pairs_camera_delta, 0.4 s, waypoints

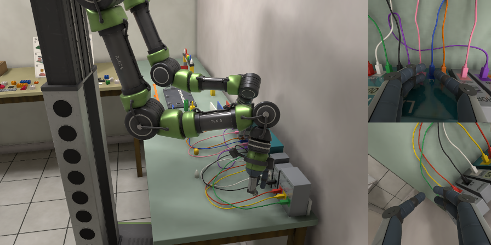R 219 195 972, 14 78 61, 49 -59 64, 15, tips 0 -17 145, 12 16 146, -12 16 146. L 241 45 1353, 0 93 37, -6 -37 93, 16, tips 0 17 146, 12 -16 146, -12 -16 147. Base. Camera 1508, -2 -90 -44

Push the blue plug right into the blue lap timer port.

R: position x=-1 y=+0 z=+0 grip=+1 thumb thumb_x=+0 thumb_y=+0 thumb_z=+0 index index_x=+0 index_y=+0 index_z=+0 middle middle_x=+0 middle_y=+0 middle_z=+0 | L: position x=+3 y=-2 z=+4 rotation rx=+0.3 ry=-0.1 rz=+0.0 grip=-1 thumb thumb_x=+0 thumb_y=-1 thumb_z=+0 index index_x=+0 index_y=-1 index_z=+1 middle middle_x=+0 middle_y=+1 middle_z=+0 | base forward=+0 left=+0 turn_left=+0.0
